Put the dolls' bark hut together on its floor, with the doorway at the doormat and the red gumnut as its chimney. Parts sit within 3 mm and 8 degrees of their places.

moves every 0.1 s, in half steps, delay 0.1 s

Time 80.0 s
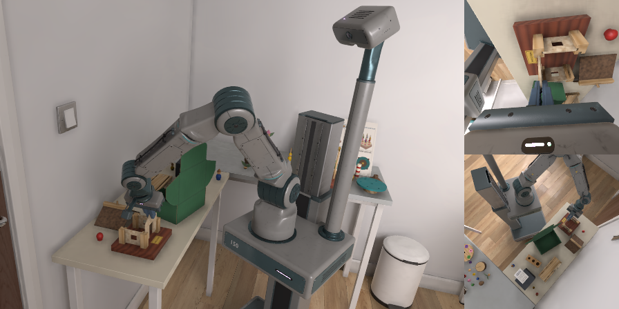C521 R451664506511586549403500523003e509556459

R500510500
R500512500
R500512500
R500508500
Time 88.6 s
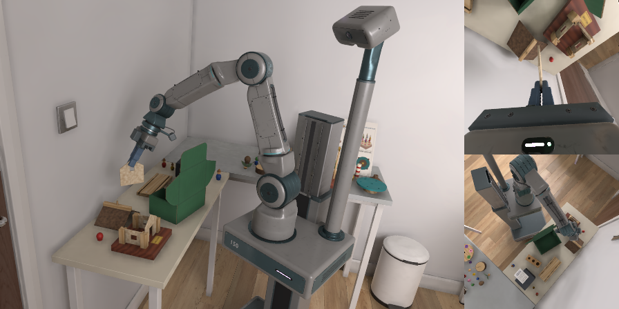C521 R427633530460587471557499418003e525538523

R514558421499430502500
R517560425500430500500
R516558434500438500500
R513550443500448500500
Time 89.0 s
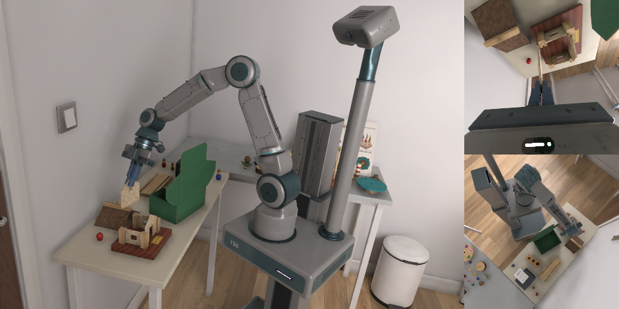C521 R430645515478587456589499455003e516543530

R509536459500464500500
R506522476500478500500
R503510490
hold
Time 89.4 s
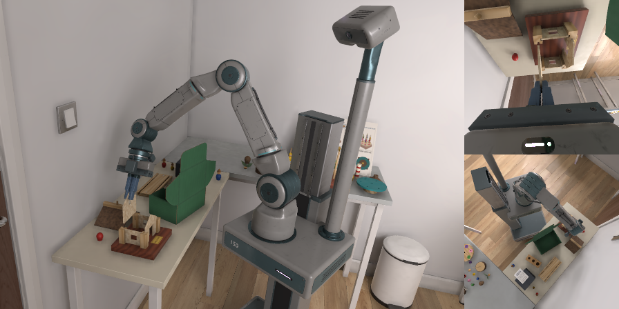C521 R432651507489587452597499477003e509548533

R500500500500500500500
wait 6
R501504498
R499508497
R499512497
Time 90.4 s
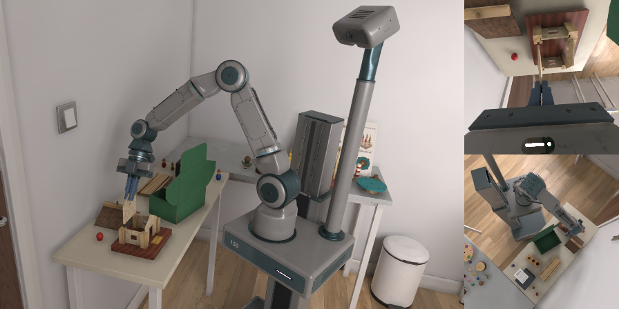C521 R432652507489587451597499477003e508548533

R500512500
R500512500
R499510502
R500512500
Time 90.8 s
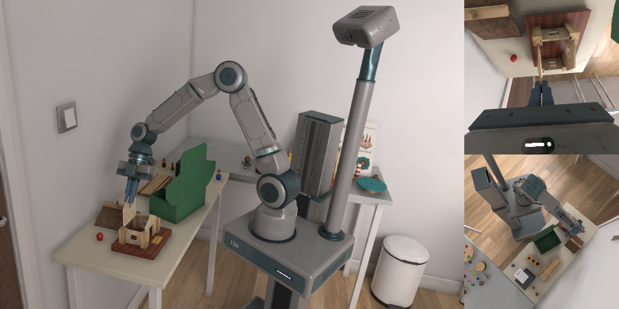C521 R432654507489587451597499477003e507549534

R500512500
R500512500
R500512500
R500512500
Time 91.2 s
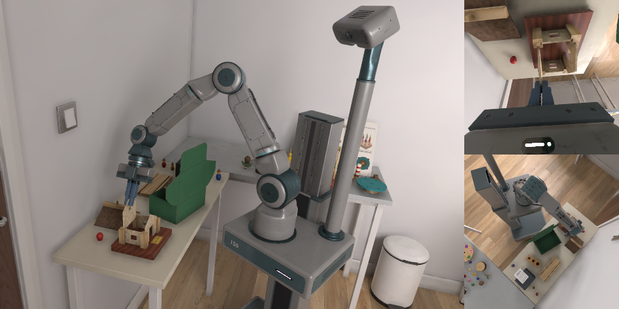C521 R432657507490587451597499477003e506550534

R500512500
R500512500
R502512501
R502512501
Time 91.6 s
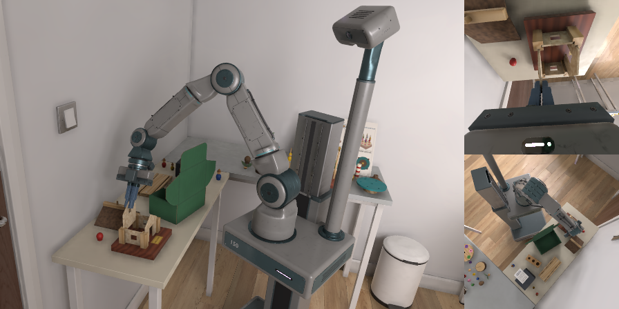C521 R432659507490587451597499477003e505551535

R500512500
R500512500
R500510500
R500510500
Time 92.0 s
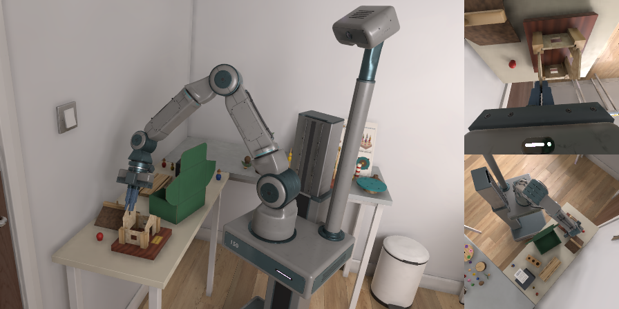C521 R432662507490587451597499477003e504552536

R500512500
R501514498
R500512500
R500510500
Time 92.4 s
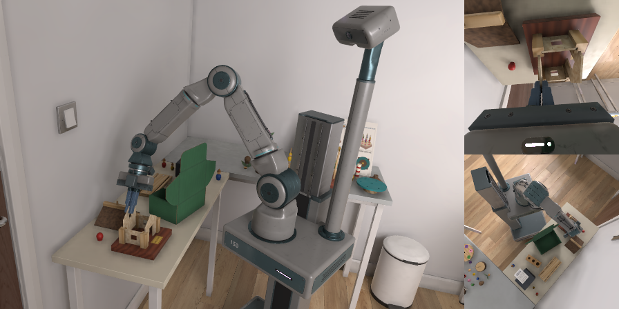C521 R432664507490587451597499477003e502553537

R500510500
R500512500
R500512500
R500508500
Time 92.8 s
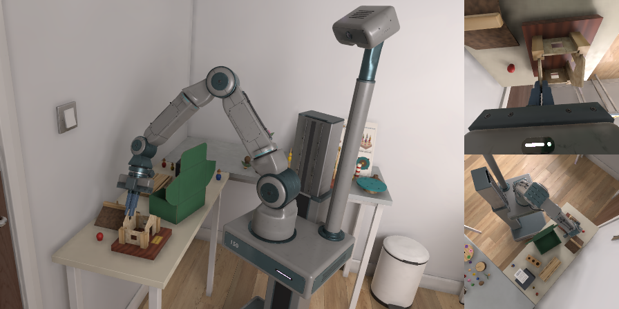C521 R432667507490587451597499477003e501554538

R500504500
hold
hold
R500502500500500500515
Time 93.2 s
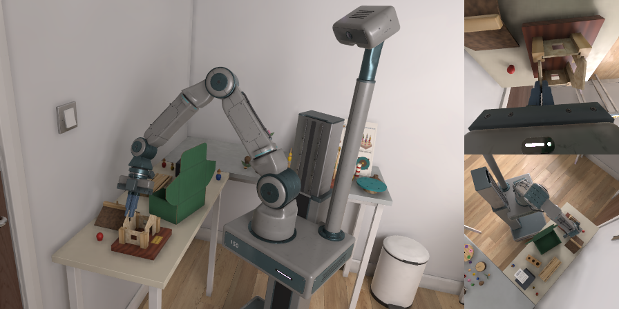C521 R432668507489587451597499478003e501555538

R500500500
hold
hold
hold
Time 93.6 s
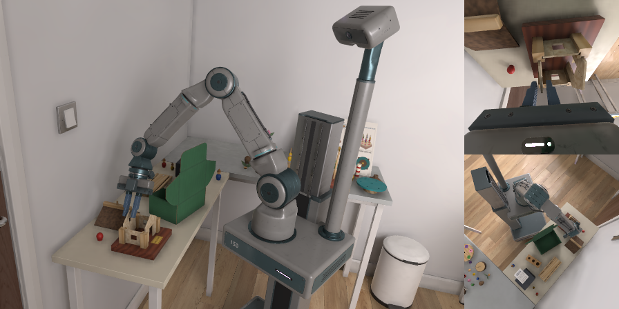C521 R432668507489587451597499478018e501555538

hold
hold
hold
R500486500
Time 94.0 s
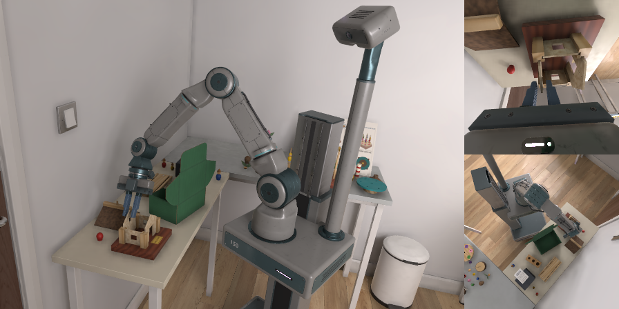C521 R432668507489587451597499478018e501555538

R500470500500504500518
R500446500500518500500
R498432504501534498500
R489432519503550499500
